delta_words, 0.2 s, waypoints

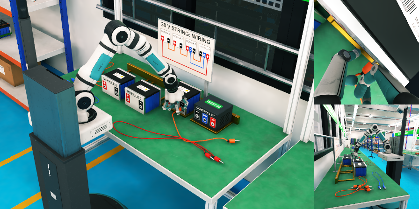R 122 1342 2029, 22 95 22, 64 3 -77, 49, tips 0 -37 153, -21 7 93, 16 24 145, -18 27 145, -26 -8 108. Base. Camera 1394, 0 54 84, 100 -1 0

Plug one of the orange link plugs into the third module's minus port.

R left 2 down 1 near 6 tipnear 2 ccw 2 tipleft 1 open 1t500500500i503499504m505496499r499499499l499500500 B500500500
